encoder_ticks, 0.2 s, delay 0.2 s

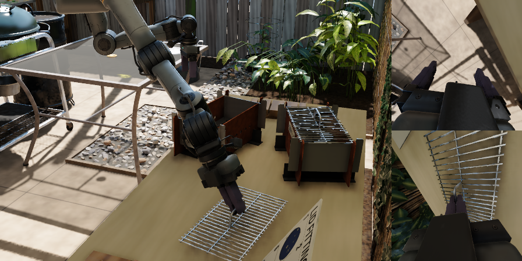R joints 26 30 92 54 11 -60 34, 234 -875 72, 32 -39 -86, -54 67 -50, 5. L joints 7 -2 -18 99 0 -107 18, 449 111 116, 0 0 -100, 0 -100 0, 94. Torso joints 518. Base. Camera -159 -1671 661, 31 86 -40, 94 -34 0
2340,2384,3097,2663,2170,1368,2430,5,2132,2021,1840,3178,2051,830,2254,94,518,0,0,2048

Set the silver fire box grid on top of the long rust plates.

2343,2379,3083,2694,2181,1342,2429,0,2132,2021,1840,3177,2051,830,2255,94,518,0,0,2048
